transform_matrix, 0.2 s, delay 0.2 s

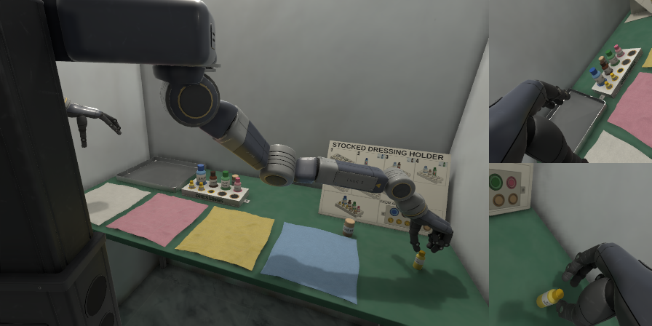R 141 -848 78, -7 -10 -99, 1 -100 10, 26, tips 15 26 124, 24 67 125, 6 67 125, -10 40 66, -22 39 60. L 432 172 289, 16 -20 -97, -60 76 -26, 96, tips 15 12 123, 21 -106 124, 4 -106 125, -13 -107 122, -28 -104 102. Base. Camera -436 -315 541, 93 -2 -36, -1 -100 3
right matrix: 0.998 0.008 -0.065 0.141 0.002 -0.995 -0.097 -0.848 -0.066 0.097 -0.993 0.078; gripper: 0.026; thumb: 0.015 0.026 0.124; index: 0.024 0.067 0.125; middle: 0.006 0.067 0.125; ring: -0.010 0.040 0.066; little: -0.022 0.039 0.060
left matrix: -0.786 -0.598 0.157 0.432 -0.618 0.760 -0.204 0.172 0.003 -0.257 -0.966 0.289; gripper: 0.096; thumb: 0.015 0.012 0.123; index: 0.021 -0.106 0.124; middle: 0.004 -0.106 0.125; ring: -0.013 -0.107 0.122; little: -0.028 -0.104 0.102
base: 0.000 0.000 0.000

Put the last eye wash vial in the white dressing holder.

right matrix: 0.998 0.008 -0.065 0.141 0.002 -0.995 -0.097 -0.847 -0.065 0.096 -0.993 0.072
left matrix: -0.786 -0.598 0.157 0.432 -0.618 0.759 -0.205 0.172 0.003 -0.258 -0.966 0.289
